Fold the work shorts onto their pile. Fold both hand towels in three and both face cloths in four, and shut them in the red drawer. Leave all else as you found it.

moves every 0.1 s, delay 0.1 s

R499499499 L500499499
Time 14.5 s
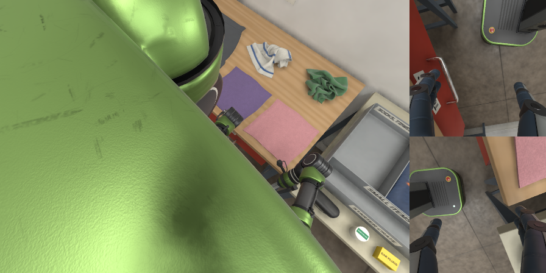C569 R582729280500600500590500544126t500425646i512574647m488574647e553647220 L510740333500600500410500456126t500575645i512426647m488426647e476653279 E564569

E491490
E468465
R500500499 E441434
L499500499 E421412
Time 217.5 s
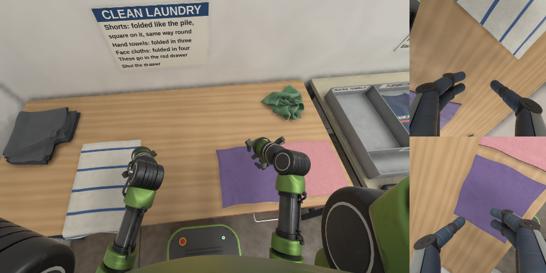C560 R547679330497597526557522421044t500469645i512530647m488530646e551651220 L447678321498597526443478579044t500531645i512470647m488471646e437652215 E495560

B519433504
B519435504
B518438503
B517441502
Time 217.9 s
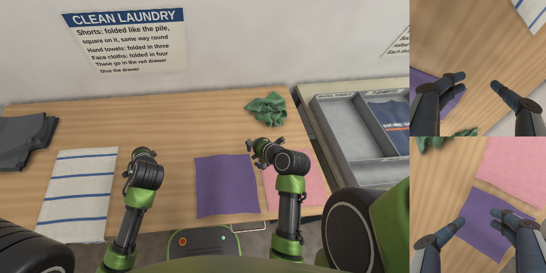C560 R547679330497597526557522421044t500469645i512530647m488530646e551651220 L447678321498597526443478579044t500531645i512470647m488471646e436652215 E495560

B516443502
B515446503
B514450503
B513454502
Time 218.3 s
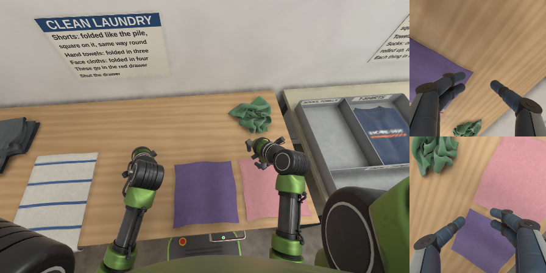C560 R547679330497597526557522421044t500469645i512530647m488530646e550651220 L447678320498597526443478579044t500531645i512470647m488471646e436652214 E495560

B512458502
B511463502
B510467502
B508472501
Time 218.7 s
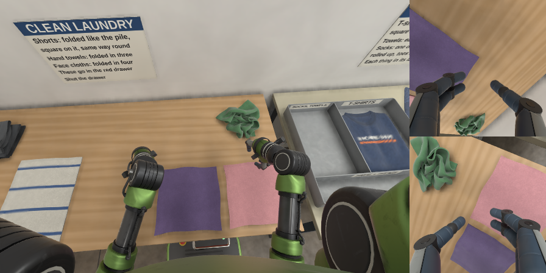C560 R547679330497597526557522421044t500469645i512530647m488530646e549651219 L447678320498597526443478579044t500531645i512470647m488471646e435652214 E495560

B507476501
B506481501
B504486501
B502492500
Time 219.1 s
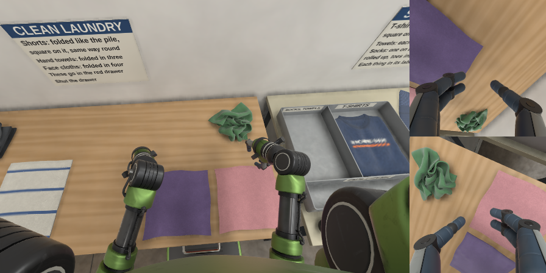C560 R547679330497597526557522421044t500469645i512530647m488530646e548651219 L447678320498597526443478579044t500531645i512470647m488471646e433652213 E495560

B501496500
hold
hold
hold
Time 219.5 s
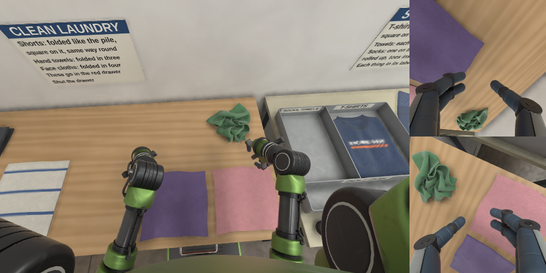C560 R547678330497597526557522421044t500469645i512530647m488530646e548651219 L448678321498597526443478579044t500531645i512470647m488471646e434652213 E495560

hold
hold
E494496
E478483
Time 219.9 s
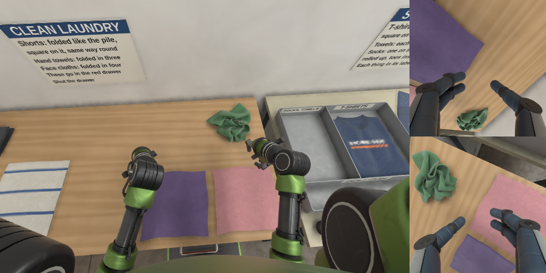C560 R547679330497597526557522421044t500469645i512530647m488530646e548651219 L447678320498597526443478579044t500531645i512470647m488471646e434652213 E495560

E462470
E458466
hold
hold
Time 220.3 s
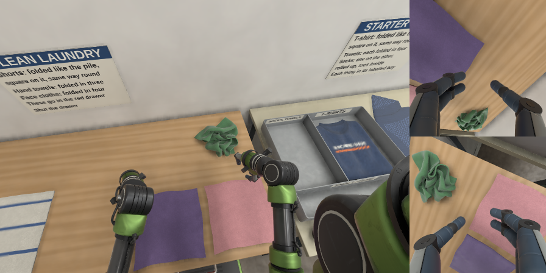C553 R533681334494597525568522430044t500469645i512530647m488530646e549653225 L436680311495597525432478570044t500531645i512470647m488471646e437654203 E487554

hold
hold
hold
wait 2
R498493518t500497500i500503500m500503500 L510493517t500503500i500497500m500496500
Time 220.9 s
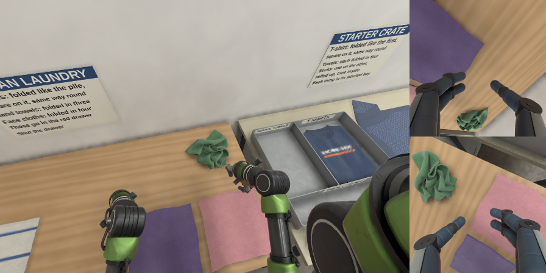C552 R530681335493597525570522432044t500469645i512530647m488530646e550654226 L433681308494597525430478568044t500531645i512470647m488471646e438655200 E485552

R495487537501500500500 L520487534501500500500
R493481553502500500500 L528481549i500497500
R492480558 L530481554
R493480559502500501500 L530480555501500501500
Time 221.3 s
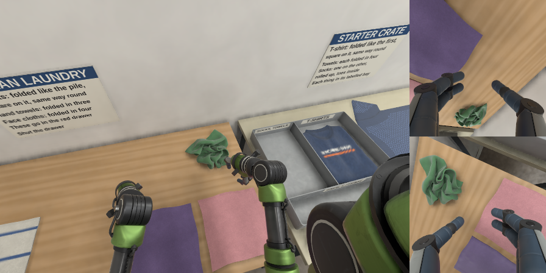C552 R528677347493596526570523432049t500467645i512532647m488532646e549658243 L439677320494596526430477568050t500534645i512468647m488467646e439658218 E485552

R492479557 L530479554
R492478556502500501500 L530478552
R492478555502501501500 L530478551501501500500
R492478556 L531479552
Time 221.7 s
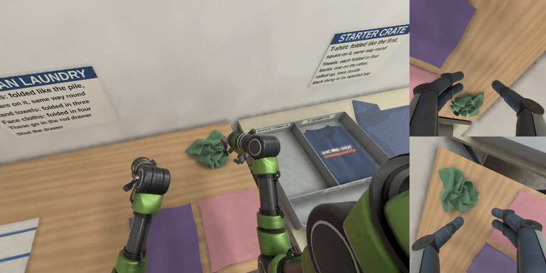C552 R525670366492596527570525433049t500466645i512533647m488532646e548658264 L449670337493596526430476567050t500534645i512467647m488467646e445658239 E485552

R492479557502501500500 L530479553502500500500
R492479557503500500500 L530479553502500500500
R492479556 L530479552
R492478556503500501500 L530478552
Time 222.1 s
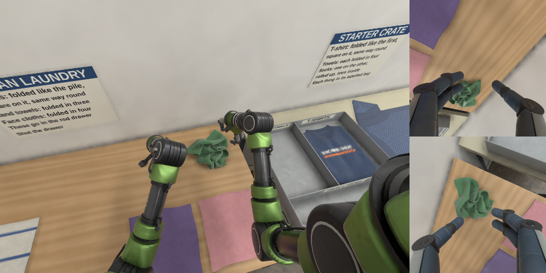C552 R523664385492595529569526433049t500466645i512533647m488532646e546655283 L459664355492596527430475567050t500534645i512467647m488467646e452653257 E485552

R492478556 L530478551502501500500
R492478556 L529478552
R492478556502500500500 L529479552
R491478556503500500500 L529479552502500500500
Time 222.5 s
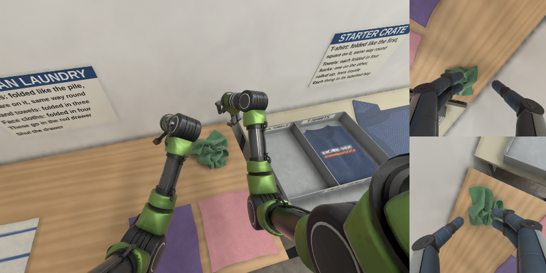C552 R520657404491595530569528433049t500466645i512533647m488532646e544647301 L469657373492596528431474568050t500534645i512467647m488467646e459644274 E485552

R492479552 L528480549
R494484536 L519485534
R496491518 L510491517
hold
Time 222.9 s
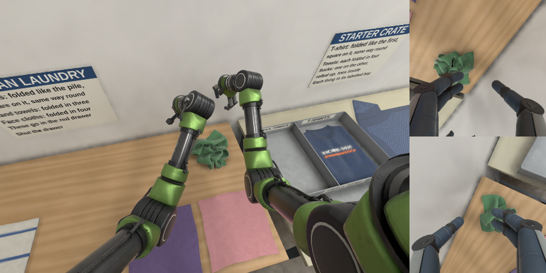C552 R518651420491594532569529434049t500466645i512533647m488532646e542639312 L478651388492595529431474567050t500534645i512467647m488467646e465634285 E485552

hold
R499498498
hold
hold
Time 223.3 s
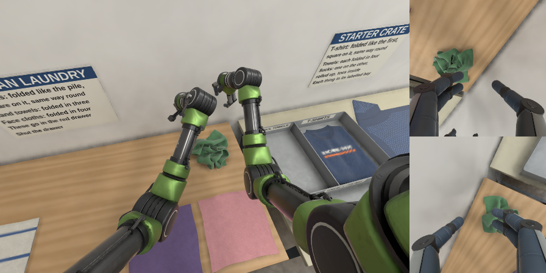C552 R518651421491594533569529434049t500466645i512533647m488532646e542639313 L478651389492595530431473567050t500534645i512467647m488467646e465634286 E485552

hold
L498499499
L498499499
hold
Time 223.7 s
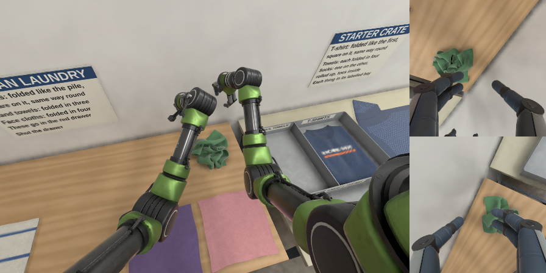C552 R518651421491594533569529434049t500466645i512533647m488532646e542639312 L478651389492595530431473567050t500534645i512467647m488467646e465634285 E485552

hold
hold
hold
R499502499e500503501 L499502498e500502501
R499507498e500508501 L499508498e500508501
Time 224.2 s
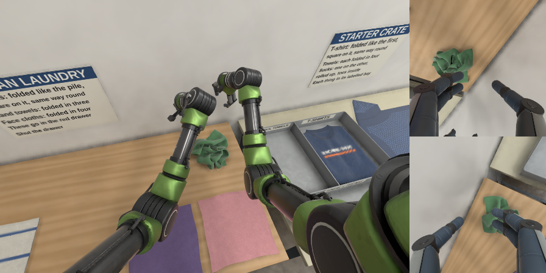C552 R518651421491594533569529434049t500466645i512533647m488532646e542639312 L478651389492595530431473567050t500534645i512467647m488467646e465634285 E485552

R499514498e500515501 L499515498e500515501
R499521498e500521501 L499522499e500521501
R500528499e500526500 L499528499e500525500
R500532499e500528499 L499532499e499528500
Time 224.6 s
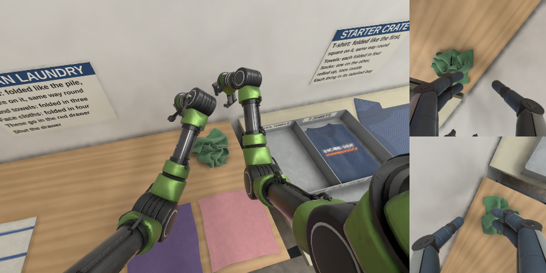C552 R518651421491594533569529434049t500466645i512533647m488532646e542639312 L478652389492595530431473567050t500534645i512467647m488467646e465634285 E485552

R500532499e500528499 L499532499e499528500
R499529499e500527500 L500529498e500527500
R499525498e500526501 L500525498e500526501
R499524498e500526501 L500525498e500526501
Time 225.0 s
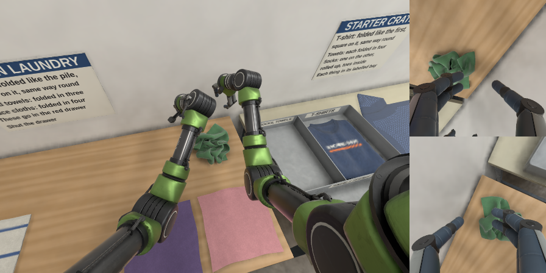C552 R518653421491594533569529434049t500466645i512533647m488532646e542640312 L478653389492595530431473567050t500534645i512467647m488467646e465635285 E485552

R499525498e500526501 L499525499e500526501
R499526499e500526501 L499526499e500526501
R499526499e500526501 L499526499e500526501
R499526499e500526501 L499526499e500526501
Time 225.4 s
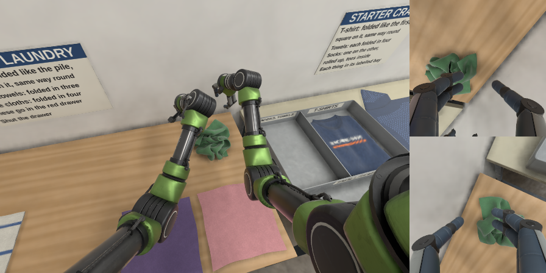C552 R518653421491594533569529434049t500466645i512533647m488532646e542640312 L478653389492595530431473567050t500534645i512467647m488467646e465635285 E485552

R499525499e500526501 L499526499e500526501
R499525499e500526501 L499526499e500526501
R499525499e500526501 L499525499e500526501
R500526499e500526501 L499526498e500526501
